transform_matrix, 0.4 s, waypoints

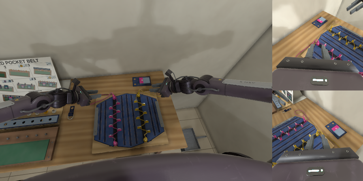R 538 -156 1002, 45 65 -62, 82 -57 0, 26. L 535 170 1000, 46 -64 -62, -82 -58 0, 26. Base. Camera 127 -8 1591, 56 -7 -82, -12 -99 0
right matrix: 0.351 0.822 0.448 0.538 0.508 -0.569 0.646 -0.156 0.787 0.001 -0.618 1.002; gripper: 0.026
left matrix: 0.354 -0.817 0.455 0.535 -0.506 -0.577 -0.641 0.170 0.787 -0.003 -0.618 1.000; gripper: 0.026
base: 0.000 0.000 0.000

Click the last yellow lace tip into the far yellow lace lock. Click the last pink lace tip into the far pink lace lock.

done
